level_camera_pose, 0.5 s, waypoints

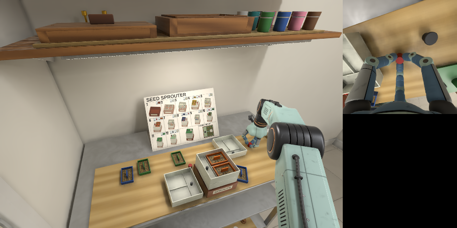R 442 628 634, 1 99 10, 88 4 -48, 14, tips 0 -15 146, 13 7 147, -13 7 147. Base. Head -16 34. Camera 662, 0 56 83, 100 0 0
R611657408501599510588504452014t500500500i500500500m500500500 B500500500 E500500

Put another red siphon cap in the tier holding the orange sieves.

R611651408501599510588504452000t500507497i489494494m510493494
